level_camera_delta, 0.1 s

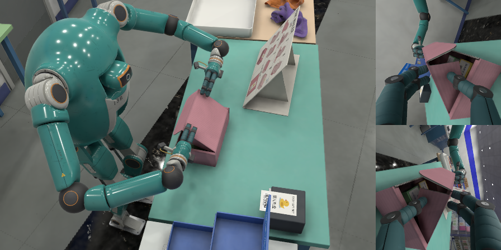R -58 1003 843, 21 26 94, 33 -93 18, 41, tips 0 -31 145, 12 30 146, -12 25 146. L 3 1000 1042, -33 26 -91, -18 93 33, 33, tips 0 25 145, 12 -27 147, -12 -24 146. Base. Camera 1139, -5 75 66, 100 6 0

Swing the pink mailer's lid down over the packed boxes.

R500500500500500500498t500501500i500497500m500501501 L499500499501500500499t500501501i500503499m500500500 B500500500
